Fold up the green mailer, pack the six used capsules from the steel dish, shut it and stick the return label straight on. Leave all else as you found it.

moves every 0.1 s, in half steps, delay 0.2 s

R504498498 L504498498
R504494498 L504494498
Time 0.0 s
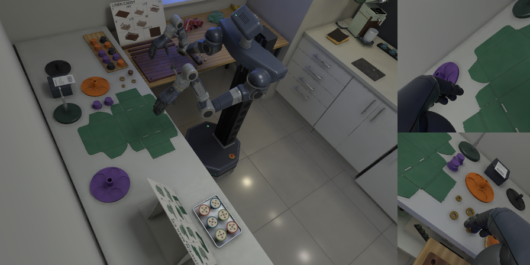C552 R487788619500600500417500444096t515488623i521606624m504606625r487607622l472604602e528803667 L502770493500600500583500556096t515512623i521394624m504394625r487393622l472396602e561786511

R502482499e500484500 L504484500e500484500
R503466501e502468499 L503468501e501468502
R504454500e499456498 L503454501e500456500
R504446500e492450501 L504446498e497450499
R504448498e492450501 L504448498e497450499
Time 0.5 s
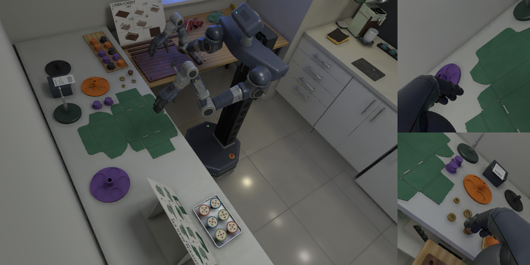C552 R487781619500600500417500444096t515488623i521606624m504606625r487607622l472604602e528796667 L502763493500600500583500556096t515512623i521394624m504394625r487393622l472396602e561779511

R502456499e497458499 L502456499e500458500
R502460499e499460498 L502460499e500460500
R502460499e500460500 L504460498e500462500
R504458498e500460500 L504460500e500462500
R504458500e499460498 L504460500e500460500
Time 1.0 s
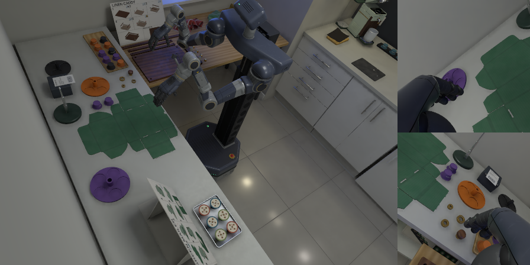C552 R486769619501600500417500444096t515488623i521606624m504606625r487607622l472604602e527784667 L502751493500600500583500556096t515512623i521394624m504394625r487393622l472396602e560767511

R504466500e506468498 L504466498e503466501
R502480499e509480496 L504480498e504480500
hold
R504498498
hold
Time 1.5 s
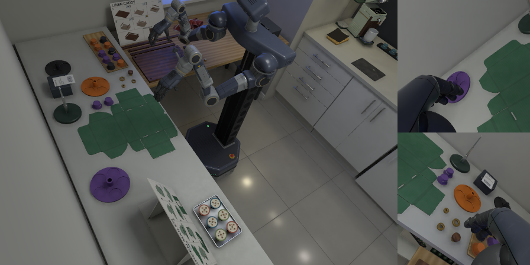C552 R487762619501600500417500444096t515488623i521606624m504606625r487607622l472604602e528777667 L502744493500600500583500556096t515512623i521394624m504394625r487393622l472396602e561760511

hold
hold
B503499500
B512496498
B524492496
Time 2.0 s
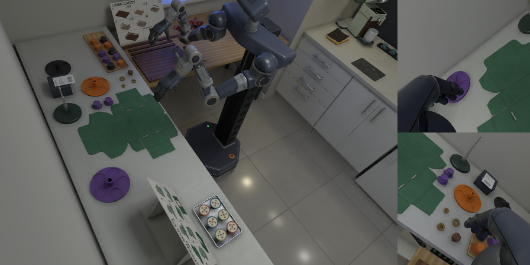C552 R486762619500600500417500444096t515488623i521606624m504606625r487607622l472604602e528777667 L502744493500600500583500556096t515512623i521394624m504394625r487393622l472396602e560760511

B535489495
R490504498 B543486494
B546485493
B545485493
B541487494
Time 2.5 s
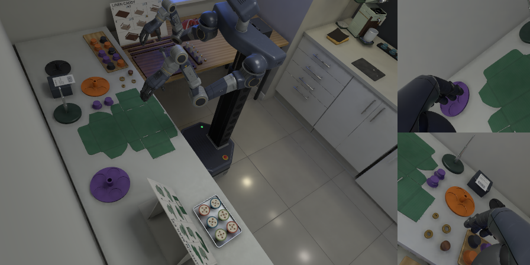C552 R467762616501600500416501446096t515488623i521606624m504606625r487607622l472604602e510777663 L479744489500600500584500554096t515512623i521394624m504394625r487393622l472396602e539760507

B533489495
B522493497
hold
hold
hold
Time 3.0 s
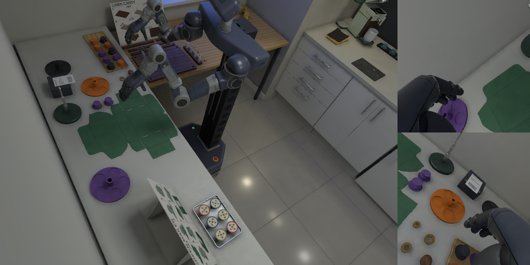C552 R451763614501600500415501447096t515488623i521606624m504606625r487607622l472604602e496777660 L462744487501600500585499553096t515512623i521394624m504394625r487393622l472396602e522760504

hold
hold
hold
hold
hold
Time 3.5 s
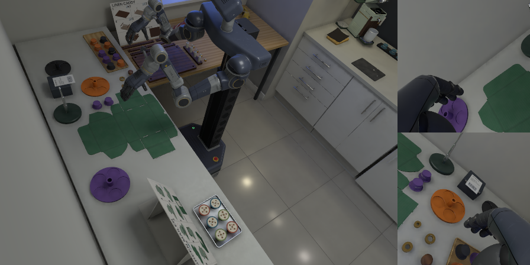C552 R452762614501600500415501447096t515488623i521606624m504606625r487607622l472604602e496777660 L463744487500600500585500553096t515512623i521394624m504394625r487393622l472396602e523760504

hold
hold
L502500499i498500500m500512501r500507501l500501500
Li496500500m500543488r500533498l502518507
R501500497 Li495500500m501558464r502561474l505549500
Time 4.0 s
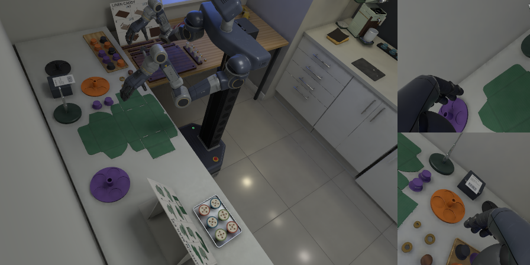C552 R453762614500600500415500447096t515488623i521606624m504606625r487607622l472604602e496777660 L463744487500600500585500553096t515512623i521394624m504397626r487395622l472396603e523760504

Lm502541455r502553453l507561474
Li498500500m502517467r504527453l505541454
Lm501504487l503514463
Lm500502493r500501492l500500482
Lr500500498l500499495
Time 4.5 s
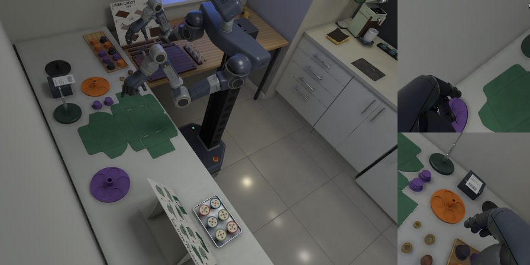C552 R452762614500600500415500447096t515488623i521606624m504606625r487607622l472604602e496777660 L463744487500600500585500553072t515512623i515395624m506456579r490460571l478462566e523760504

Rm500499500 Lm500500497r500500498l500499497
Ri498500500m500488501r500494501l500499500 Lr500500498
Ri496500500m500457488r500467498l502482507 Lr500500498
Ri495500500m502443464r502439474l505451500 Lr500500498
Rm502459455r502447453l507439474
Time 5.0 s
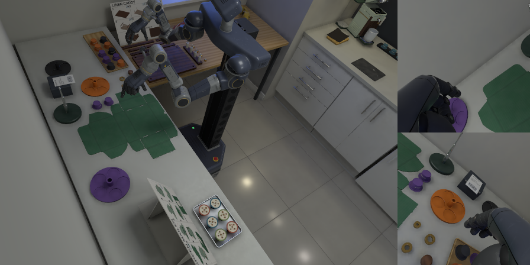C552 R452762614501600500415500447093t515488623i519605624m504586624r487594623l472599605e496777660 L463744487500600500585500553072t515512623i515394624m506456574r490460568l478461560e523760504

Ri498500500m502483467r504473453l505458452
Rl503486463
Rm500498493r500499492l500500482
Rr500500498l500501496
R498508486500494500500t500507501i500493501r500500496l501501497e503500503 L507512495501506502500t500493502i500507502
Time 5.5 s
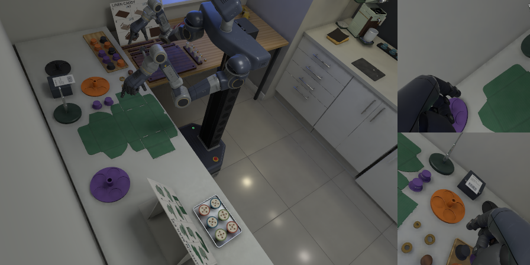C552 R452762614500600500415500447072t515488623i515605624m506544577r490540570l478538563e496777660 L463744487500600500585500553072t515512623i515394624m506456574r490460566l478461560e523760504

R489526455498480501500t500512502i500489502e511500510 L513540486500520504500t500488502i500511502
R483542431494468502500t500513501i500488501e517498514 L519560474500532504500t500489501i500512501
R482548423494464502500t500511497i500487492e509502507 L520566472500534504500t500490499i500511495
R482548423495466504500t500510491i500489489e496512486 L521566473501534506500t500492494i500510490
R480548424493466505500t501512484i501489484e489522470 L520566476502534506500t500490488i501512483
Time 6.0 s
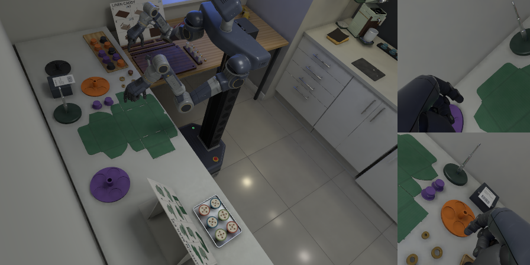C552 R449771601500600498428499431048t515503624i515589624m506543574r490540566l479539560e498776662 L466755483497600500594502534050t515499625i515410625m506456574r490460566l478461560e529771501

R480548424493466503500t500509486i500494491e487522464 L519566474502534504500t501489484i501510487
R480546424494464502500i500497494e483520461 L519566474500536504500t500492489i500503493
R479546426495464504500t499502498i499500500e480522454 L519568474501534506500t500495493i500502498
R480548424495466504500t500509499i501492499m500500498r500501498l500500498 L519568474501534506500t499495498i500504499m500500499r500500499l501500499
R480548424494466502500t500501500i500499500m501500500r500501500l500501500 L521566473501534506500t500499499i500501500m501500500r500499500l501500500
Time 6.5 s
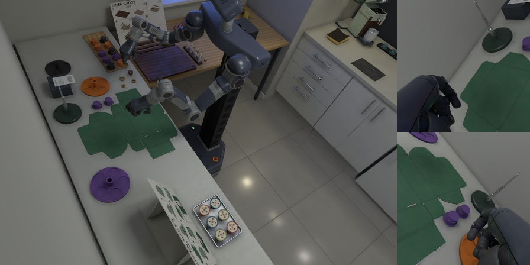C552 R442784580499600493454493411030t515516608i516578608m506543574r490540566l479539560e494782652 L470774476493600502600507502029t516484608i516423608m506456574r490460566l478461560e541784499

R480548424494466502500t501507499i501493497m500500498r500500499l500500499 L520566476501534506500m500500501
R481548425493466505500t501498499i500502499m500500501r500500501l500500501 L520566476500534504500m500500501
R479546426493466505500 L519566474500534504500
R479546426494466502500 L518566475501534506500
R479548426494466502500t500498500 L518568475501534506500
